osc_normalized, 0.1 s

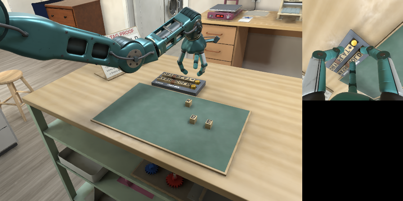R 698 -177 89, 8 0 -100, -99 -14 -8, 48, tips 0 -34 153, 28 16 153, -27 16 153. Base. Camera -90 -481 494, 69 46 -55, 52 -85 -6

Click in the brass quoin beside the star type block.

[-0.062, 0.067, -0.027, 0.004, -0.069, -0.043, 0.03, 0.000, 0.000, 0.000, 0.000, 0.000, 0.000, 0.000, 0.000, 0.000, 0.000, 0.000, 0.000]
